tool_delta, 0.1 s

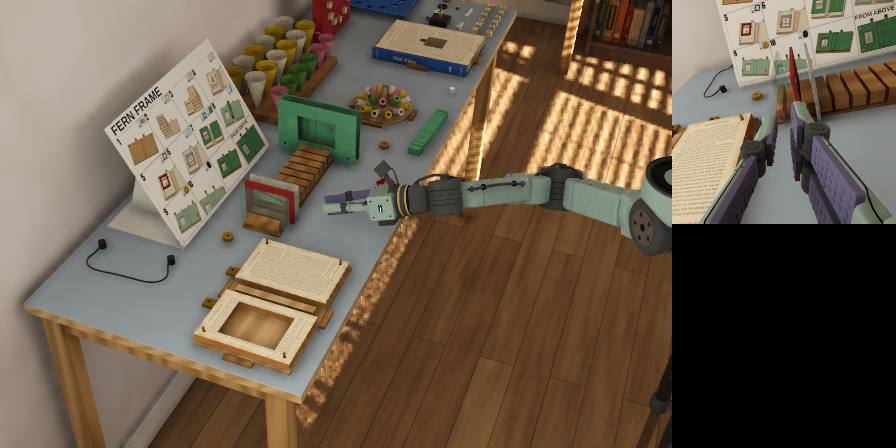R 9 1130 1442, -92 31 26, 34 26 90, 12. Base. Camera 1220, 1 63 77, 100 -1 0

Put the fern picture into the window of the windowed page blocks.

R508524523492502481500 B500500500
